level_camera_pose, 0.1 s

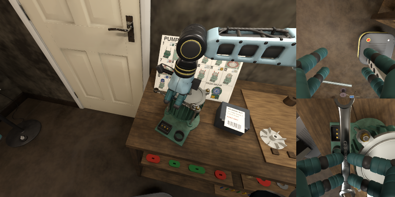R 104 365 306, 0 100 2, 55 -1 83, 3, tips 19 -10 109, 19 10 109, -19 10 109, -19 -10 109. L -427 317 122, 0 100 0, 99 0 12, 56, tips 19 36 131, 19 -36 131, -19 -37 131, -19 36 131. Base. Head -7 49. Camera 558, 0 75 66, 100 0 0
R526591327500600502555499583003t500500500i500500500m500500500r500500500 L393579280500600500599500512056t500500500i500500500m500500500r500500500 B500500500 E500500

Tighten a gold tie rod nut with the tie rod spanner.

R527592323500600500555500583000t500506496i499490491m499489491r499511490 L393579281500600500599500512056
